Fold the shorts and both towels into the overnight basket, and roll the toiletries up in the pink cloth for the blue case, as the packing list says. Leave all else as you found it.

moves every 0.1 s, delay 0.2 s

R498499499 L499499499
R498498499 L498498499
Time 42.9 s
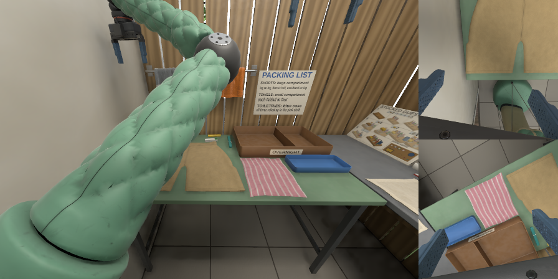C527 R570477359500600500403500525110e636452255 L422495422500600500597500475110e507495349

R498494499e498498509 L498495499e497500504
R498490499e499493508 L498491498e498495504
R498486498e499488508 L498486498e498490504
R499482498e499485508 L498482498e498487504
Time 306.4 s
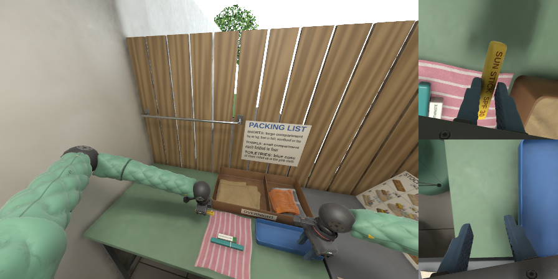C527 R596661325482598501507500600042e695567244 L498681380505598521522478595019e379580362

L525503470499501500500e531511512
L523504474499501500500e529512510
L521507476e528514508
L519510478e527514507
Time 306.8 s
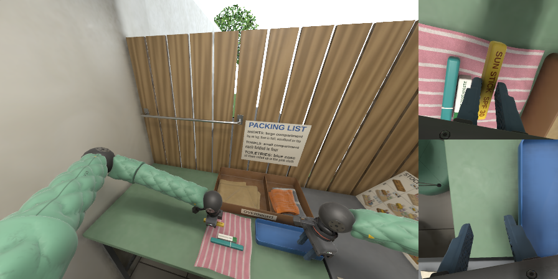C527 R596661325482598501507500600042e695567244 L510683366505598519524480595019e390584367

L518512482
L518515484
L516516485
L513514487
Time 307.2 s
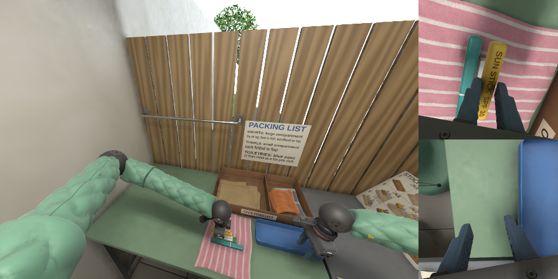C527 R595661325482598501507500600042e695567245 L519687357505598519524480595019e400590370

L507508492
L502502497
hold
hold
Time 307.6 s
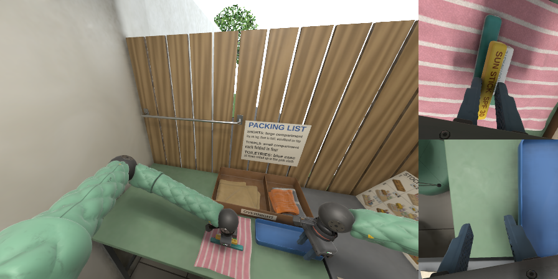C527 R595661325482598501507500600042e694567245 L525693352505598519524481595019e407596371

hold
L499500499
L499501500
L499503500
L499503499
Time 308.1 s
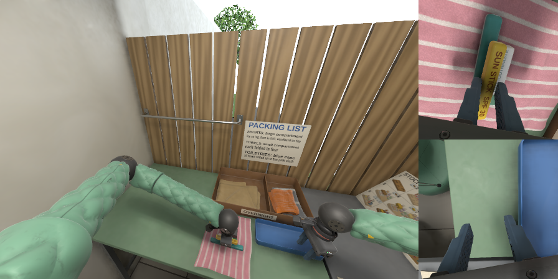C527 R595661325482598501507500600042e694567245 L525694352505598519524481595019e408597371

L498504499
L498504499
L499504499
L500503499499500501500
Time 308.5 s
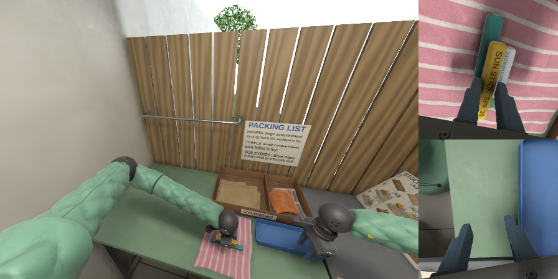C527 R595661325482598501507500600042e694567245 L525696353505598519524481595019e408598371

L499503499
L499502499500500500500
hold
L499498499
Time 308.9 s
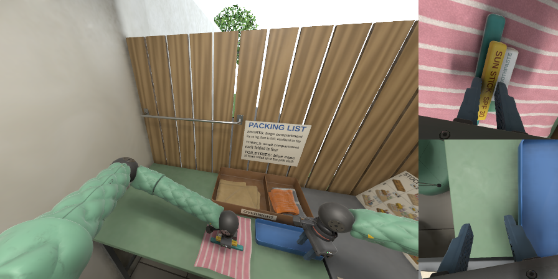C527 R595661325482598501507500600042e694567245 L525697353504598518524482595019e408599371

hold
hold
hold
hold
hold
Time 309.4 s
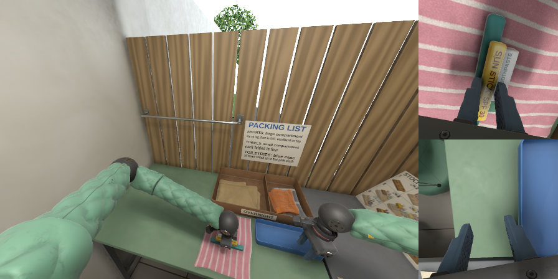C527 R595661325482598501507500600042e694567245 L525697352504598518524481595018e408599370

L499499499500500500511
hold
hold
hold
hold
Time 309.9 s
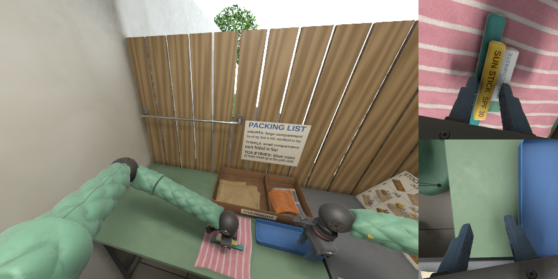C527 R595661325482598501507500600042e694567245 L525697352504598518524481595029e408599371

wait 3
R494500498500501500500 L498489499
R489502497500502501500 L498479498500500500503
R485504497500502501500 L497476498
R483506497500502501497 L497479498
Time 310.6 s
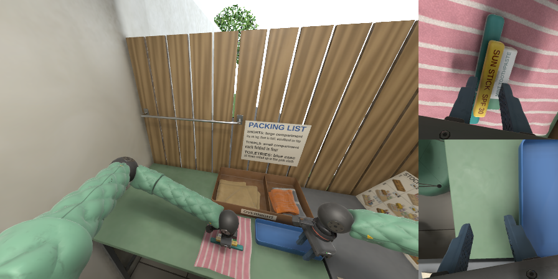C527 R594661325482598502508500600042e694567245 L525695352504598518524481595029e408598371

R479508497500503501500 L495485497500500499500
R476510498501503501500 L492493496498500499500
R473512498501503502500 L487496495497500499500
R471513498500503502500e491511527 L484496495497500499503
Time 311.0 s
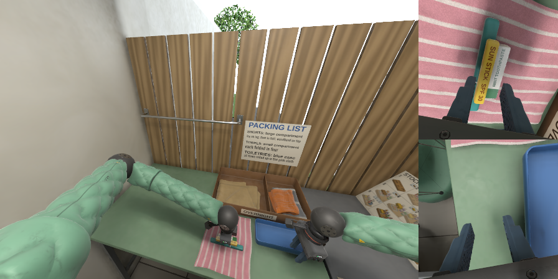C527 R587665324480598502512500599039e693570250 L524687351505598518524482595032e406594371

R468514499500503502500 L480497494497500499500e481494495
R467516499501503502500 L477498493497500499500e479493494
R467517499501503502500 L475498493497500499500
R467518499501503502500 L476498492497500499500
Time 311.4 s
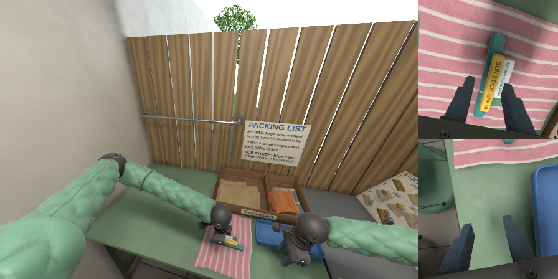C527 R574671324478597504516500599039e690575260 L517686349506599513524486596035e398592369

R467519499500503502500 L477498491497500499500
R469520498500503502500 L479500490497500499503
R472520498e484521524 L481504488496501499500
R475519498501501501500e483518523 L483508487496501499500
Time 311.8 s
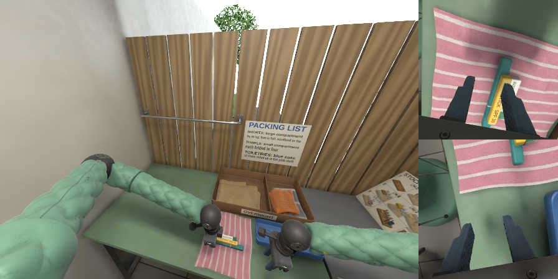C527 R561680323475597505521500598039e684584271 L507686346508599509524490597035e388590365

R476519497501501501500 L483511486496500499500
R477519497 L484513485496500500500
R480518498500501500500 L486513486496500500500
R482516498500502500500 L488513486497500499500
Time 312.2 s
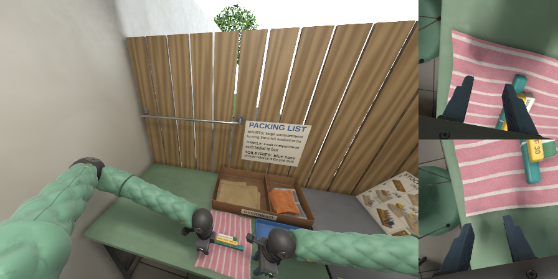C527 R551689323474596506523500597039e678593280 L500690340509600503525495597038e380592360

R485514498 L490512487497500499500
R488513498 L491511489e496503497
R492508498500500501500 L494507493499500500500
L498501497
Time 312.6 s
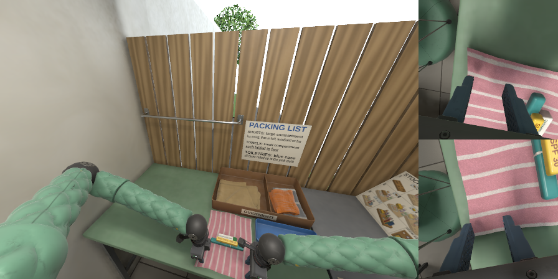C527 R544696322474596507524500597039e672601285 L496696335510599498525499597038e375595356

hold
R501498499
hold
hold
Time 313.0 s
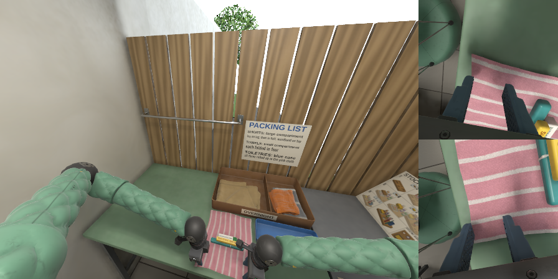C527 R542697322473596506524500597039e671603286 L495697334510599498525500597038e375595356

L501499499
R501499498
hold
hold
L500499499
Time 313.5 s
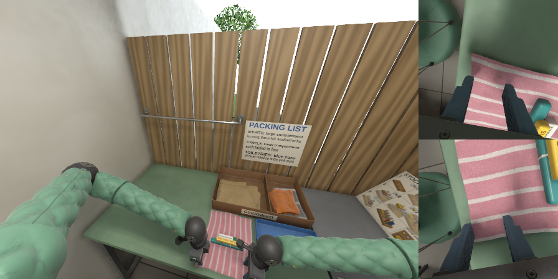C527 R543697322473596506524500597039e671603286 L495697334510599498525500597038e375595356

hold
R500502499 L500502499
R500508498 L501508499
R499512497e496505503 L501512499
R499514497501501500500e496505503 L501513499
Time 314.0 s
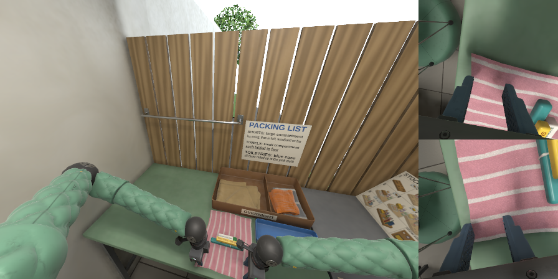C527 R543698322473596506524500597039e671603285 L495698334510599498525500597038e375595356

R500510499e496505502 L501510499
Re498503501
hold
R499499498
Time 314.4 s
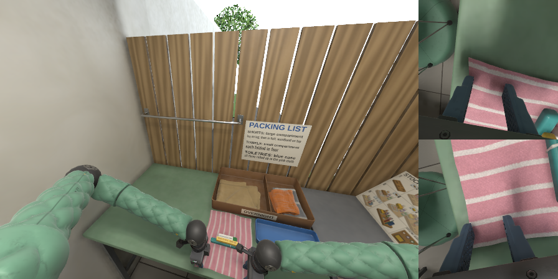C527 R542703321473596507525500597039e670605285 L495703334510599498525500597038e377598356

hold
L500500499
R500500499 L500501499
R500502499 L500501499
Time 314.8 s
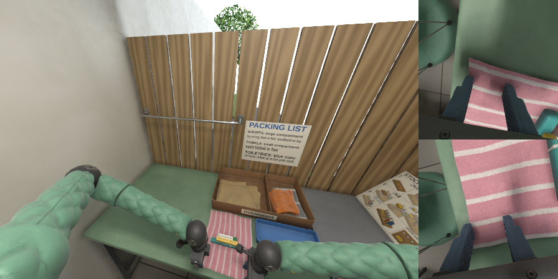C527 R542703321473596507525500597039e670606285 L495703334510599498525500597038e377598356

R500502499 L500501499
R500502499500500500497 L500501499
R500502499500500500496 L500502499500500500497
R500502499500500500509 L500502499500500500496
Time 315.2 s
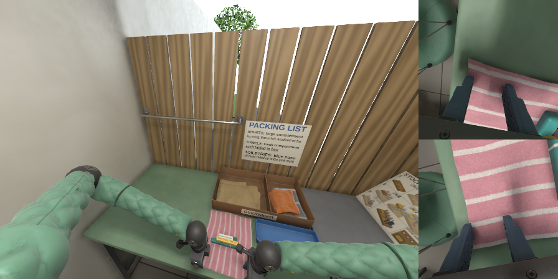C527 R542704321473596507525500597039e670606285 L495704334510599498525500597038e377599356

L500502499500500500509
hold
hold
hold
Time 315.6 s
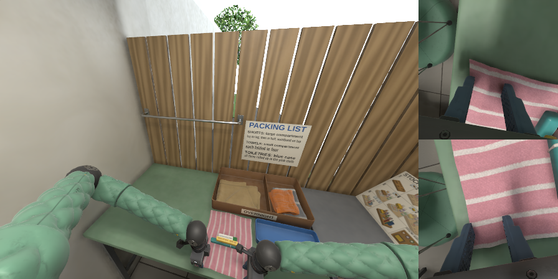C527 R542704322473596507525500597037e670606286 L495704335510599498525500597037e377599356

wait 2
R500502499500500499496 L500502499500500500496
R500502500 L500501500
R501501501500500500490 L500501501500500500490
R501501501500500500490 L501501501
R501502501500500500490 L501501501500500500497
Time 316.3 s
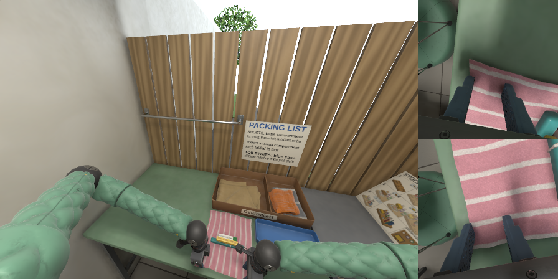C527 R542704322474596507525500597038e670606286 L495704335510599497525500597033e377599356

R501502502 L501501502
R501501501500500500492 L500501501500500500496
R500501502 L500501501
R500502502501500500490 L500501501500500500496
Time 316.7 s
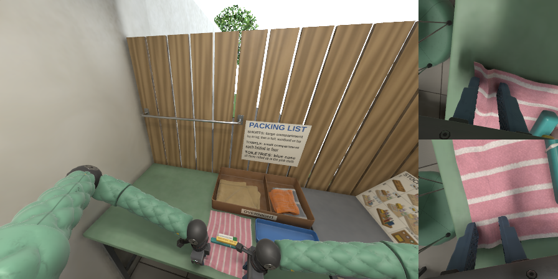C527 R543704323473596507525500597028e670606286 L496704336510599497524500597024e377599357

R501502502 L500501501
R501502501500500500497 L500501501500500500496
R501501502 L501501502
R501501503500500500494 L501502502500500500494
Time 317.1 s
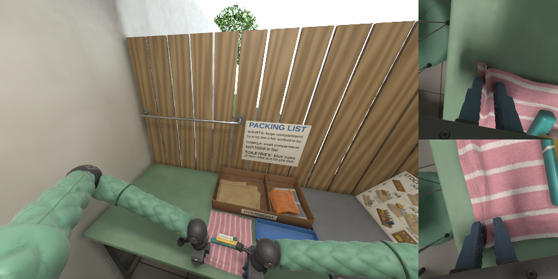C527 R543704323473596507525499597015e670606286 L496704336510599497525500597016e377598357

R502502504500500500494 L501501504500500500494
R502502504 L501501504
L501502502500500500495
hold
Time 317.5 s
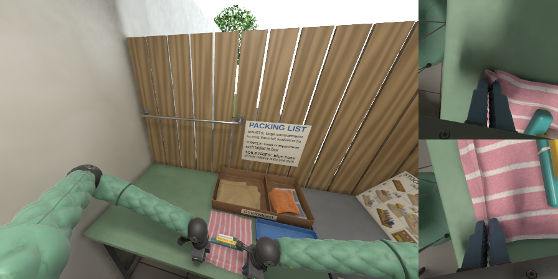C527 R543704325473596507524500597005e670605286 L496704338510599497525501597004e378598357

R500501500
L500501500
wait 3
R501498500 L499498499
R501494500 L499494500501500499500
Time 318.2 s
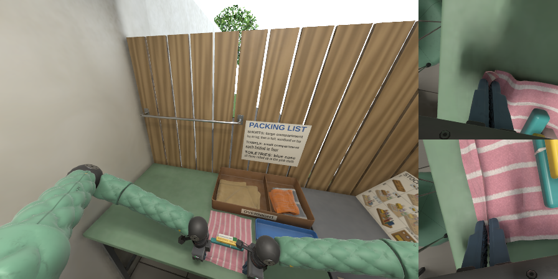C527 R543704325473596507525500597005e670605287 L497704338510599497525501597002e378598357

R501490501 L500490500
R501488502500500499500 L500488500
R501488502500500499495 L500487501
R501488502499500500500 L500487502
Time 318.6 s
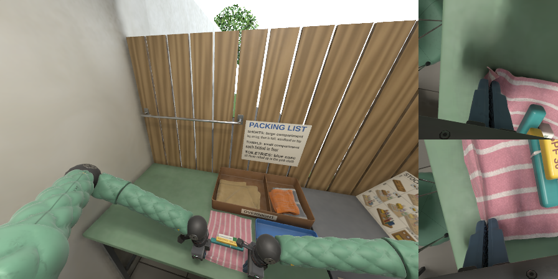C527 R543701326473596507525500597003e670604286 L496702338511599497524500597002e376597356

R502488504497500501500 L500487504498500501500
R502488506496500501500 L501488506495500502500
R503487508495500501500 L502488508494500502500
R503488509494500501500e498486510 L502488510494500502500e507488508
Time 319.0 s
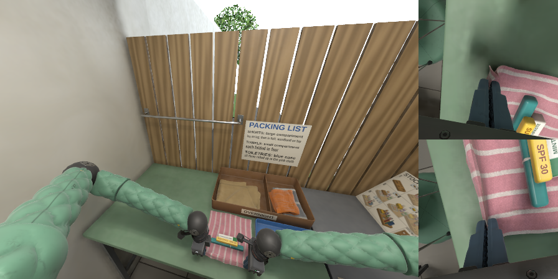C527 R544696328473596504525503597002e671601287 L497696340510599495525502597002e376594357

R504488510494500501500 L502488510494500502500
R504489510493500501500 L502489511494500502500
R504490510493500502500 L502490511494500502500
R504490511493500502500 L502490511493500502500
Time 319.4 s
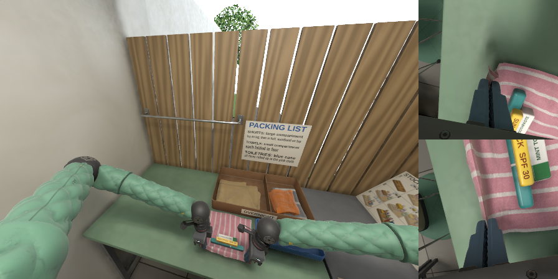C527 R545692332471596496524511596002e671596290 L498692344508599486524512596002e377590359

R504492511493500501500 L502492512493500502500
R504495511493500501500 L502494512494500502500
R504497512494500501500 L502497512494500502500
R505498511494500501500 L502498511494500502500
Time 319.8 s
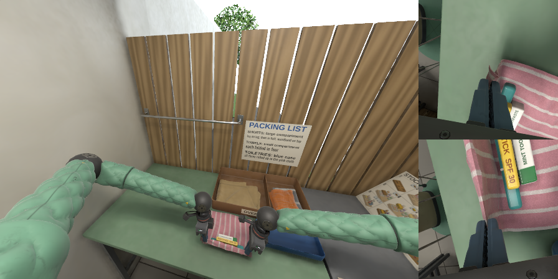C527 R546689337468594487524522595002e670593292 L499689350506597477524522595002e379587360

R505498510495499501500 L502498510495500502500
R504498510495499501500 L502498509495500502500
R503498509495500501500 L501498508496500502500
R503499509496500500500e493501509 L501499507496500502500
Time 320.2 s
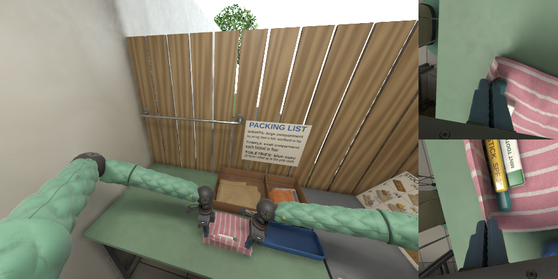C527 R548688342466592479523530593002e669593293 L500688354504595469523530593002e382587362

R503499507496500500500e493500509 L501499507496500501500
R503499506497500500500 L501500506497500501500
R502499503498500500500
L499499500
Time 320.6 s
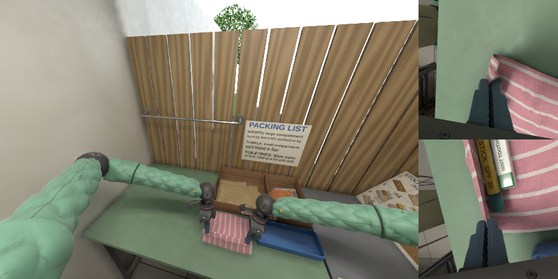C527 R549688346465590473523536590002e667593296 L501688358503593463523536591002e384587363

R501499499
hold
hold
R502501501499500500500 L500501501498501501500
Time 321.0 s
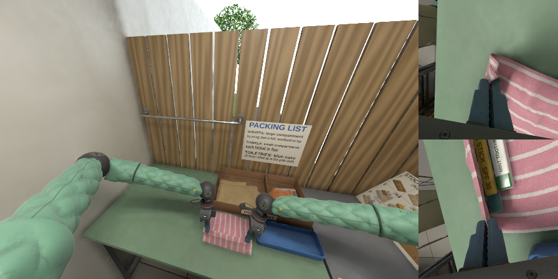C527 R549688347465589472523537590002e666593296 L501688359502593462522536590002e385587363

R503502504498500500500 L501502504497501502500
R503503506496500501500 L501503507497500502500e513502506
R503504507496500501500 L502504508496500502500
R503505507496500501500 L502505508496501502500
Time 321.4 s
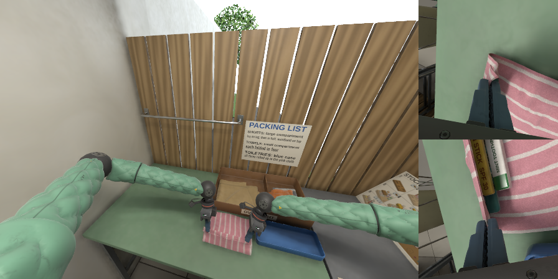C527 R549688348464589470523539589002e666593297 L502689360501591459522540589002e386588364

R503506508496499501500 L502506507495501502500
R503507507495499501500 L501506508496500502500
R503508507495500500500 L501508508496500501500
R502508507496500500500 L501508507496500501500
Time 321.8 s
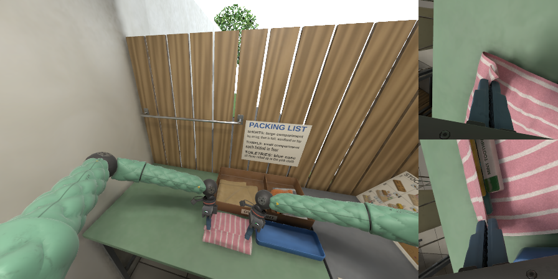C527 R550691352462586465521545587002e664595299 L503691364499588453522546586002e390589365

R502508506496500501500 L501509506496500502500
R502509504497500501500 L501509504497500502500
R503509503498500500500 L501509503498501501500
R502508501 L500508503
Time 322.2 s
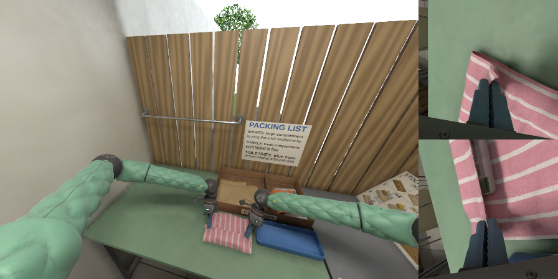C527 R551694355461582459521551583002e661599301 L503695367497585448521552583002e394592366

R501507501499500500500 L500506502499500500500
L499503500
hold
R501499499 L499499499
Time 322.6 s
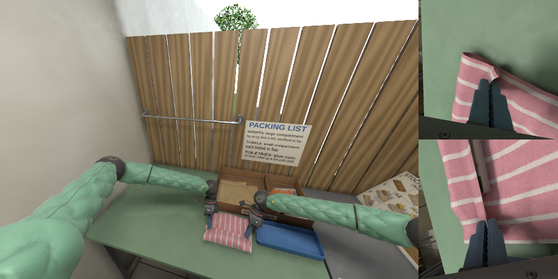C527 R551698356460581458521553582002e659601301 L504698368497584446521553582002e396595366

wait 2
R501500500 L500500500501500501500
R500501500 L500501500
R500502500501499499500 L500502501502500500500
R501502500 L500502500
